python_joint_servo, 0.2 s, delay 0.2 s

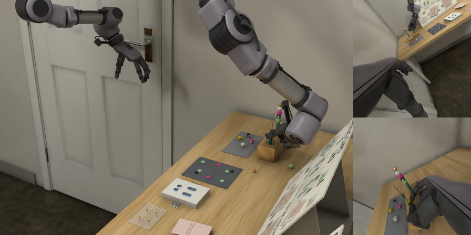R joints 3 38 35 113 -70 -42, 300 -434 78, -7 84 -53, 97 -6 -22, 1, tips 14 34 109, 22 55 109, 5 44 65, -12 42 58, -28 39 52. L joints -43 -6 126 31 -68 -73, 161 156 136, 0 0 -100, -50 86 0, 96, tips 15 12 123, 26 -105 124, 5 -106 125, -16 -106 122, -40 -102 103. Torso joints 687. Base. Camera -699 -1166 699, 58 70 -42, 77 -64 1
right.servo_j([0.058, 0.660, 0.618, 1.970, -1.219, -0.741])
right.gripper.move(0.001)
right.move_thumb(0.014, 0.034, 0.109)
right.move_index(0.022, 0.055, 0.109)
right.move_middle(0.005, 0.044, 0.065)
right.move_ring(-0.012, 0.042, 0.058)
right.move_little(-0.028, 0.039, 0.052)
left.servo_j([-0.756, -0.102, 2.191, 0.547, -1.183, -1.268])
left.gripper.move(0.096)
left.move_thumb(0.015, 0.012, 0.123)
left.move_index(0.026, -0.105, 0.124)
left.move_middle(0.005, -0.106, 0.125)
left.move_ring(-0.016, -0.106, 0.122)
left.move_little(-0.040, -0.102, 0.103)
torso.move(0.687)
base.move(0.000, 0.000, 0.000)

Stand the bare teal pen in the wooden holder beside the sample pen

right.servo_j([0.031, 0.660, 0.660, 1.966, -1.181, -0.737])
right.gripper.move(0.000)
right.move_thumb(0.015, 0.038, 0.107)
right.move_index(0.022, 0.051, 0.107)
right.move_middle(0.005, 0.044, 0.064)
